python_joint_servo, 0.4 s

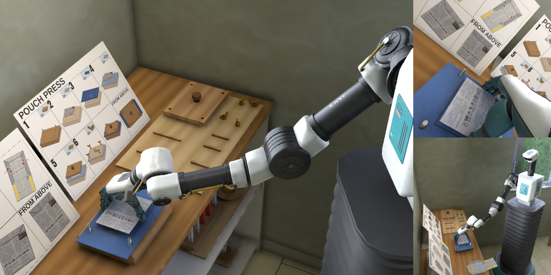R joints 40 -2 41 -26 -49 41, 648 -257 848, 2 -1 -100, 88 -47 2, 96, tips 15 -13 122, 21 100 125, 4 101 126, -12 99 121, -28 96 107. Torso joints 442. Base. Camera 485 859 2001, -4 -77 -63, -100 7 -1
arm.servo_j([0.690, -0.036, 0.713, -0.454, -0.847, 0.713])
arm.gripper.move(0.096)
arm.move_thumb(0.015, -0.013, 0.122)
arm.move_index(0.021, 0.100, 0.125)
arm.move_middle(0.004, 0.101, 0.126)
arm.move_ring(-0.012, 0.099, 0.121)
arm.move_little(-0.028, 0.096, 0.107)
torso.move(0.442)
base.move(0.000, 0.000, 0.000)

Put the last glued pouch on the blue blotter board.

arm.servo_j([0.694, -0.035, 0.673, -0.470, -0.811, 0.737])
arm.gripper.move(0.084)
arm.move_thumb(0.015, -0.010, 0.123)
arm.move_index(0.021, 0.097, 0.126)
arm.move_middle(0.004, 0.100, 0.126)
arm.move_little(-0.028, 0.095, 0.107)
